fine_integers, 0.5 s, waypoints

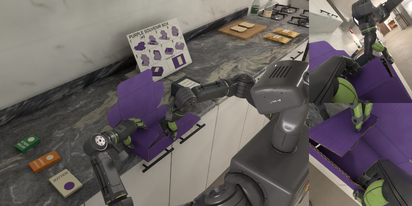R 463 -53 942, -26 -4 -97, 96 14 -26, 0, tips 15 36 123, 21 49 125, 5 49 125, -13 46 121, -28 49 110. L 523 81 995, 7 -60 -80, -7 80 -60, 64, tips 15 -8 124, 21 -89 125, 4 -85 125, -12 -86 122, -28 -88 109. Base. Camera -127 659 1759, 57 -59 -57, -72 -70 0
46315,-5314,94237,-19322,-22327,2963,0,1531,3551,12318,2091,4932,12512,453,4881,12471,-1255,4554,12087,-2775,4912,10951,52340,8140,99506,-1424,29357,-9795,6400,1492,-814,12442,2093,-8924,12529,439,-8504,12486,-1240,-8579,12175,-2776,-8780,10931,0,0,0

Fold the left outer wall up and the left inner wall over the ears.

46248,-5364,93985,-19284,-22308,3046,0,1557,5846,11336,1883,3016,11510,465,4778,12450,-1188,4371,11952,-2765,4909,10951,52938,7458,97542,-624,30673,-5972,6272,1542,-847,12421,2093,-8578,12529,417,-8510,12503,-1244,-8560,12174,-2775,-8785,10929,-11,0,2
